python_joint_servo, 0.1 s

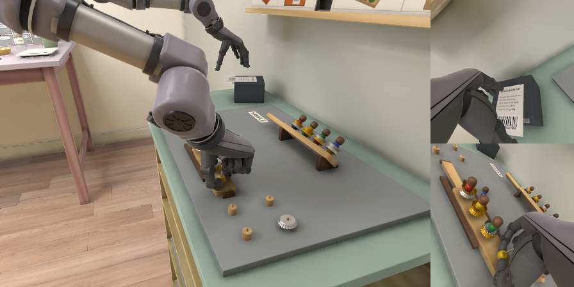R joints -16 43 73 84 -37 -60, 318 -533 26, 0 -1 -100, 92 39 0, 4, tips 15 32 108, 22 57 110, 5 45 65, -12 42 58, -28 39 52. L joints 31 -18 51 155 48 -165, 622 -25 130, 0 0 -100, -100 0 0, 96, tips 15 12 123, 26 -105 124, 5 -106 125, -16 -106 122, -40 -102 103. Torso joints 649. Base. Camera 97 -961 351, 39 81 -45, 90 -44 -2
right.servo_j([-0.271, 0.757, 1.275, 1.466, -0.639, -1.052])
right.gripper.move(0.004)
right.move_thumb(0.015, 0.032, 0.108)
right.move_index(0.022, 0.057, 0.110)
right.move_middle(0.005, 0.045, 0.065)
right.move_ring(-0.012, 0.042, 0.058)
right.move_little(-0.028, 0.039, 0.052)
left.servo_j([0.540, -0.313, 0.895, 2.714, 0.832, -2.877])
left.gripper.move(0.096)
left.move_thumb(0.015, 0.012, 0.123)
left.move_index(0.026, -0.105, 0.124)
left.move_middle(0.005, -0.106, 0.125)
left.move_ring(-0.016, -0.106, 0.122)
left.move_little(-0.040, -0.102, 0.103)
torso.move(0.649)
base.move(0.000, 0.000, 0.000)

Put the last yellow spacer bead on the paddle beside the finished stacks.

right.servo_j([-0.268, 0.755, 1.270, 1.467, -0.640, -1.056])
right.gripper.move(0.005)
right.move_index(0.022, 0.058, 0.109)
right.move_little(-0.027, 0.039, 0.052)
